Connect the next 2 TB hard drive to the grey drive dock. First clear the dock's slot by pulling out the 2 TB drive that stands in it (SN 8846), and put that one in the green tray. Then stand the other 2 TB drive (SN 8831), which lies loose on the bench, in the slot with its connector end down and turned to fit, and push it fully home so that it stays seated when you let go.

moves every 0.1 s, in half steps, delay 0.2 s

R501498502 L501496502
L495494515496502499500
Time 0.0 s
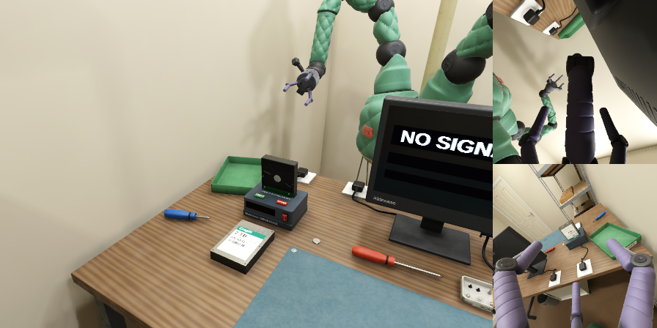C526 R548573547456519412411501545102e599480625 L627576437417520551446490416102e681484441

L487490536490506497500
L473484569479512494500
L459478602469518491500
L448474624462522488500
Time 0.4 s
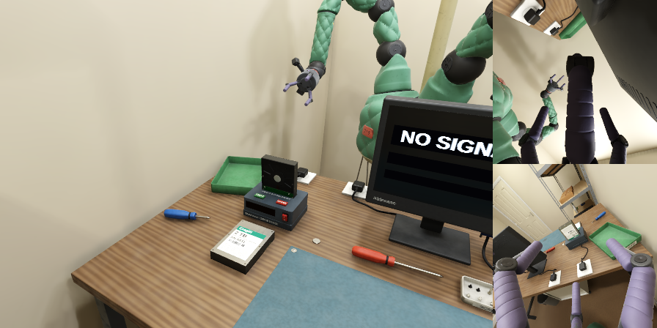C526 R548573547456519412411501545102e599480625 L625576439418522552445489417102e681483442

L442472637460524488500
L439472634457526489500
L437476627457528491500
L432480613458528494500
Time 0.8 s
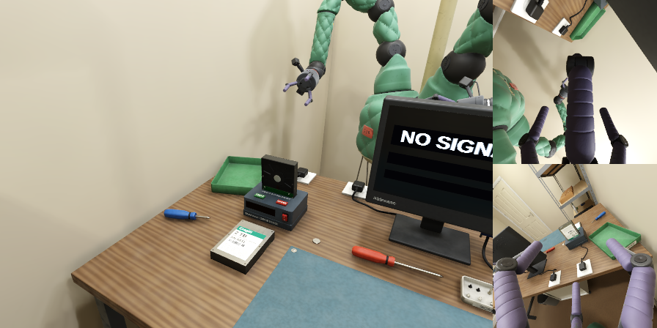C526 R548573547456519412411501545102e599480625 L617573457425537555435478427102e677472454

L426486599460530494500
L419492580461530497500
R502496501 L412498563460532501500
L405504545461534503500
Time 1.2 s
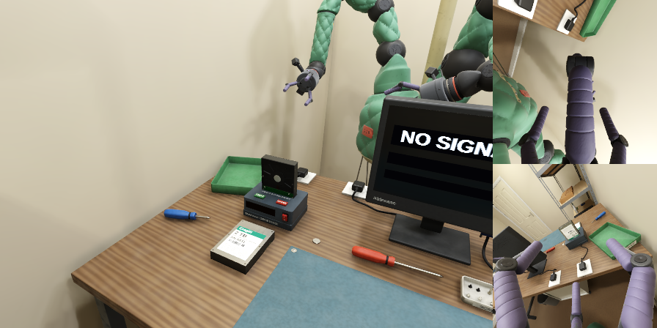C526 R548573547456519412411501545102e599480625 L605570474436553556424467444102e676463469

L400508528463536506500
L393514516464538508500
L389518506464540508500
L387520500464540510500
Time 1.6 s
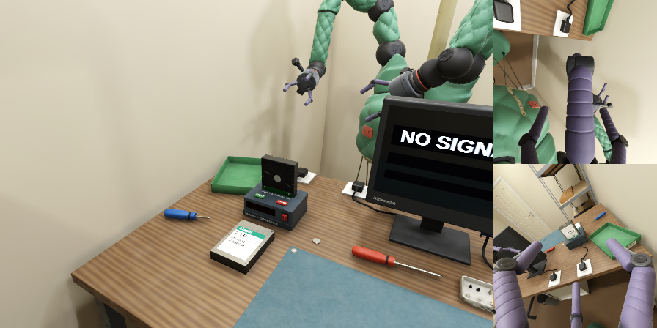C526 R548573547456519412411501545102e599480625 L593571481445563555417458464102e672462470

L387520495464540510500
L389520487466540511500
L391520480466540511500
L395522468466540511500
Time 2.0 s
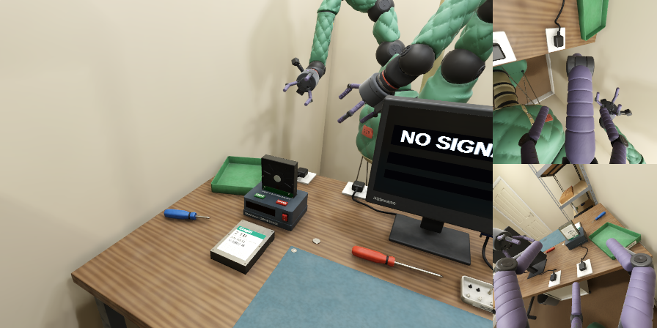C526 R548573547456519412411501545102e600480625 L574575480455572553413450495102e660466465

L400522457466540511496
L403520446466540511500
L408520437465540512495
L409520427465540512500
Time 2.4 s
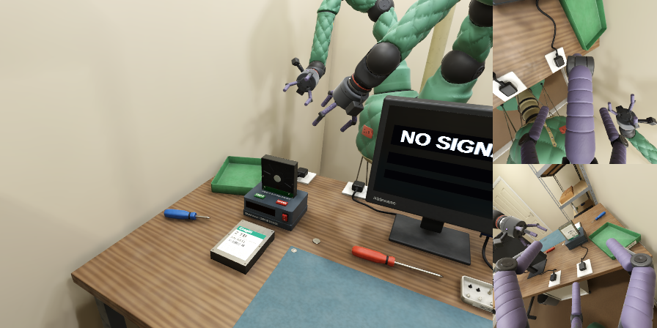C526 R548573547456519412411501545102e600480625 L557579475463580548418448523102e645471462

L413520420465540512500
L414520411466540511500
L417520408467540511496
L417520408467540511500
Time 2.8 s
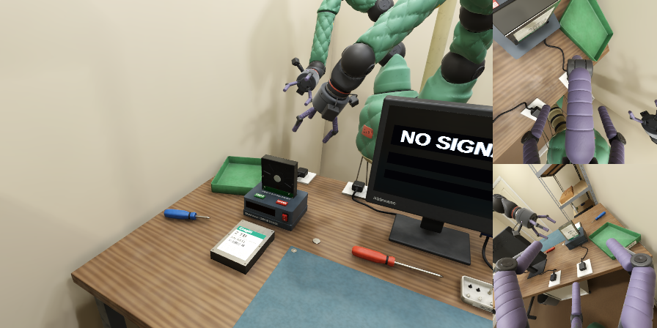C526 R548573547456519412411501545102e600480625 L543582464468586540429450549097e633478459

L417520408467542513500
L425518417469538512500
L437514431474530509500
L458510452481520507500
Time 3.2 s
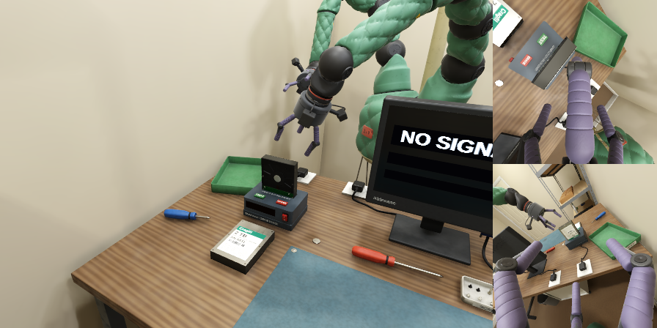C526 R548573547456519412411501545102e600480625 L532585451471590533443456569093e622488456

L477504472488512505500
hold
hold
hold
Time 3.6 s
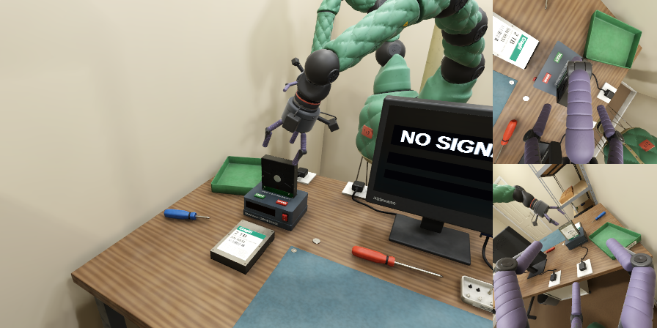C526 R548573547456519412411501545102e600480625 L523588441472592527455463581093e616495455

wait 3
L503494503
L503492503
hold
hold
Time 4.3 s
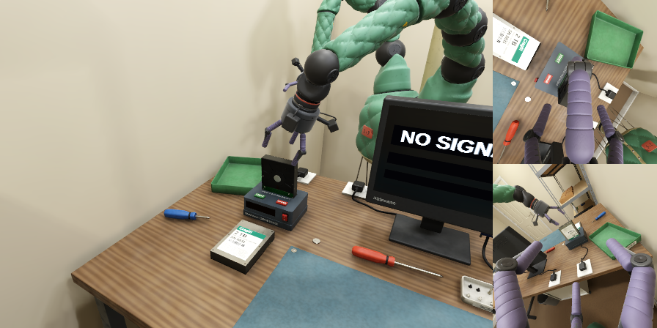C526 R548573547456519412411501545102e600480625 L523588441471592526456463582093e615495455

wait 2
L502506501500500500496
L500518500500500500489
L495538503
L490554505499502502482
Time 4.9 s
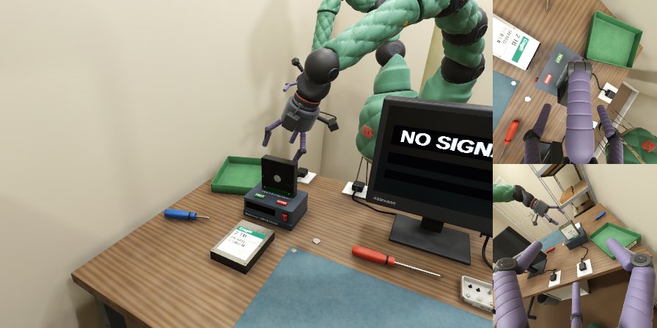C526 R548573547456519412411501545102e600480625 L523587441471592526456463582093e615495455

L484562512
L483564516499500502496
L485552516
L490540514
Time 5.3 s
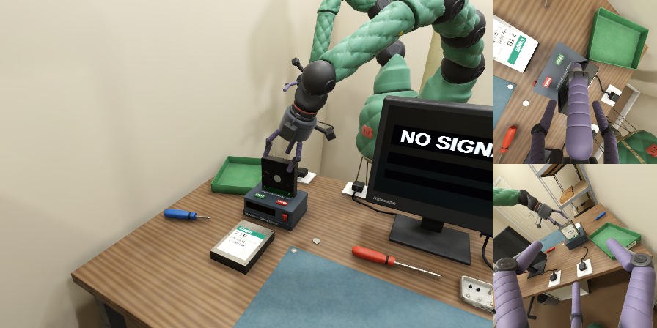C526 R548573547456519412411501545102e600480625 L522595442472592526457463582075e613499455

L493522508
hold
hold
L501498502500500500460
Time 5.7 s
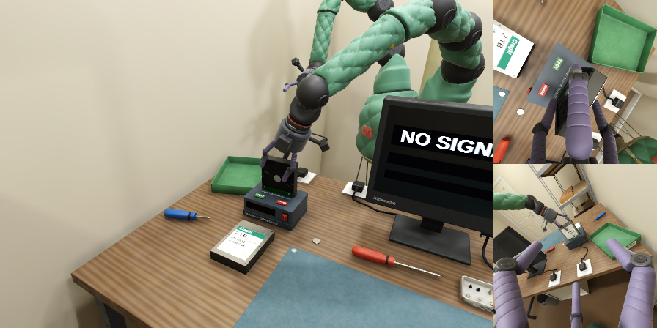C526 R548573547456519412411501545102e600480625 L520602444471592526456463582071e610504455

L504496501500500500460
L504496501500500500460
hold
L502496501500500500460
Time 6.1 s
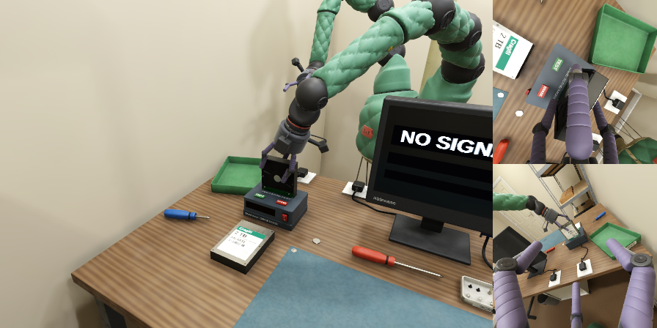C526 R548573547456519412411501545102e600480625 L519603444471592526456463582069e610505455

L502496501500500500460
L502496501500500500490
L502496501500500500490
L502496501500500500490
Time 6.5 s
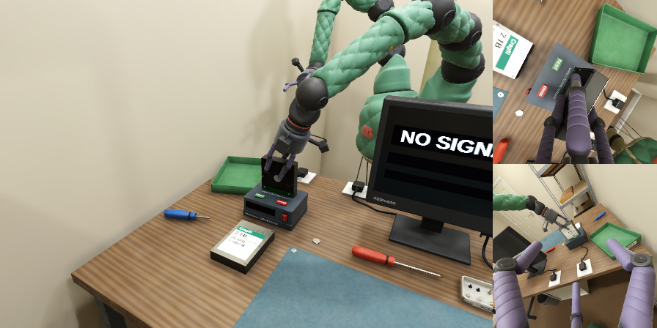C526 R548573547456519412411501545102e600480625 L519603444471592526456463582039e610504455

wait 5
L500484500
L501468498
L499442498
L499416496
L495404503497500503500
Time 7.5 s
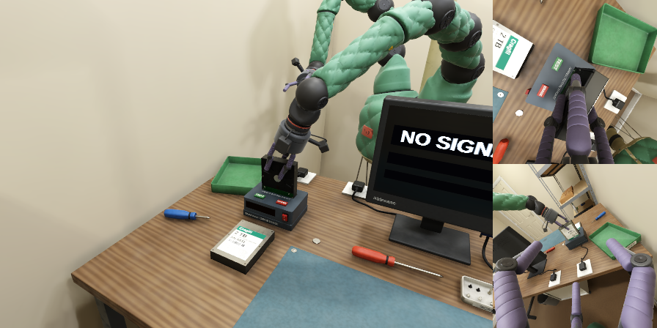C526 R548573547456519412411501545102e600480625 L519603444471592526456463582039e610504455

L490410514493498504500
L472428546483492507500
L456450579474488509500
L444466604467484513500
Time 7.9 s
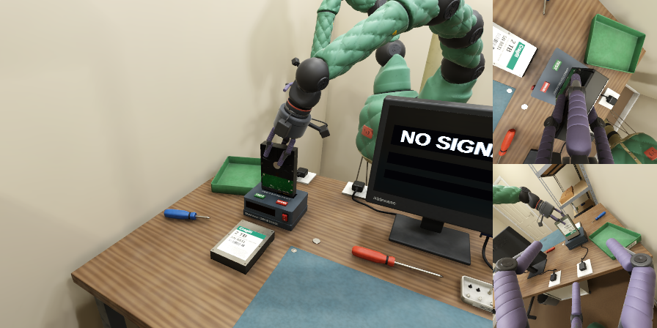C526 R548573547456519412411501545102e600480625 L518590444470592525456464582038e612498457

L438474615464482516500
L438484615461482518500
L439494611461482518500
L444510604461482518500
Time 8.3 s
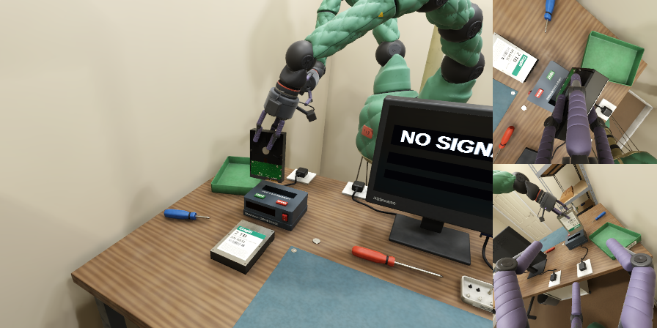C526 R548573547456519412411501545102e600480625 L512585454466593510452473584038e611491466

L445522598461482518500
L450536591461482518500
L453544586459482517500
L456548583459482519500e435576597
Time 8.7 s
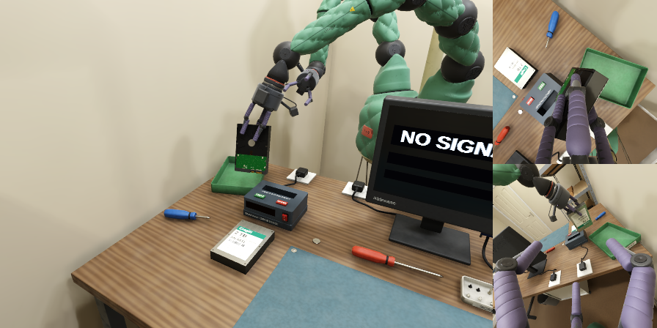C526 R548573547456519412411501545102e600480625 L501587472458589484445489583038e605492480

L458548577459482519500
L463540566464484516500
L472530552473488515500
L484516531483492509500
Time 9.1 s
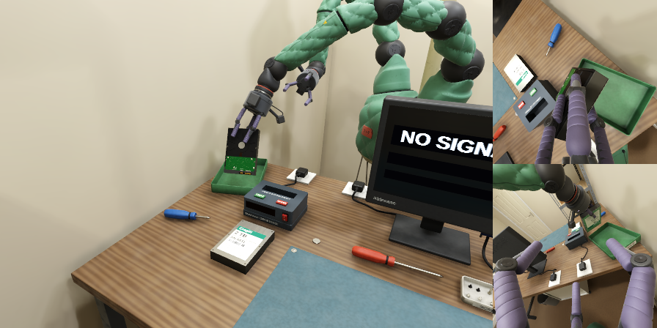C526 R548573547456519412411501545102e600480625 L493595485454580461437501578038e596501494

L495506515490496505500
hold
hold
hold
